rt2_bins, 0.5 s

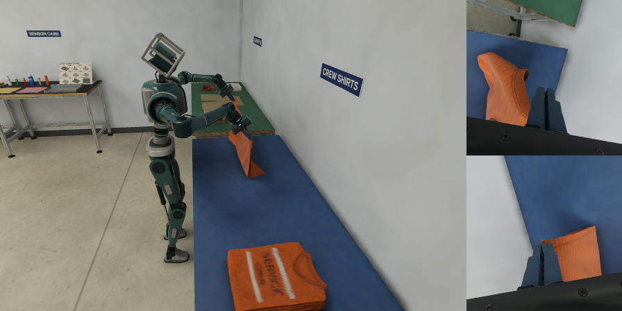R 515 -326 1135, 59 0 -81, -81 -1 -59, 3. L 514 377 1136, 59 0 -80, 80 0 59, 2. Base. Camera 236 -1674 1756, 12 87 -47, 99 -13 1

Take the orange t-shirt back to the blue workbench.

0 64 128 64 128 150 128 253 64 128 63 128 151 128 255 128 128 128
